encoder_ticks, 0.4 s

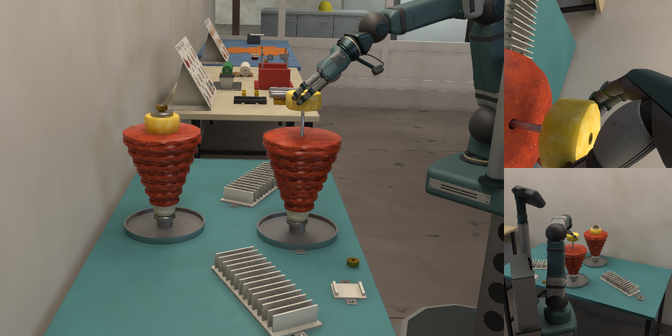R joints -70 6 98 22 -55, 279 554 374, 61 24 -76, -36 93 1, 77, tips 15 2 125, 22 93 126, 4 94 125. Torso joints 474. Base. Camera -695 1650 665, 69 -65 -31, -68 -73 2
1249,2117,3164,2302,1427,77,15,2,125,22,93,126,4,94,125,474,0,0,2048

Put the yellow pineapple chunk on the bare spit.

1249,2120,3177,2285,1427,62,14,17,125,21,84,127,4,87,125,474,0,0,2048
